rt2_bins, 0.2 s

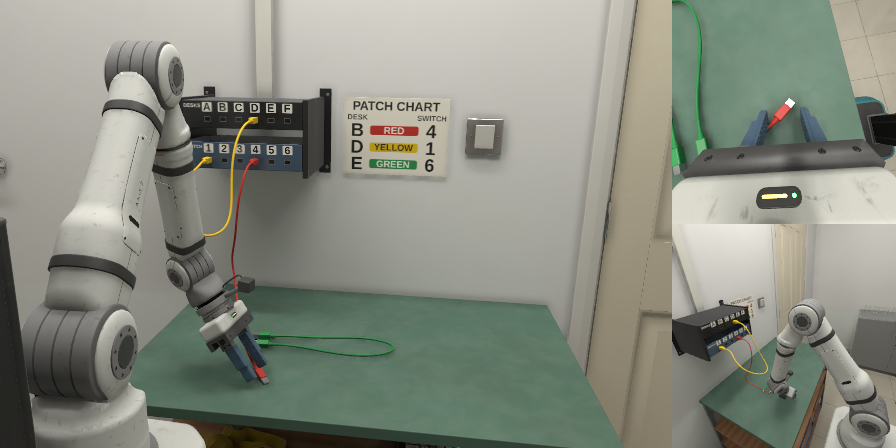R 420 -97 845, -4 -56 -83, -100 5 1, 46. Base. Camera -507 -427 1380, 95 18 -25, 19 -98 1

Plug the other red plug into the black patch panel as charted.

0 129 127 124 128 128 128 149 128 128 128
